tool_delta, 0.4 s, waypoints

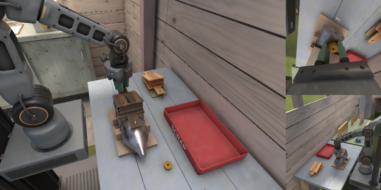R -93 398 536, 0 100 0, 52 0 86, 27. Camera 564, -1 64 77, 100 1 0

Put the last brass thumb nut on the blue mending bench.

R500500498500500395474
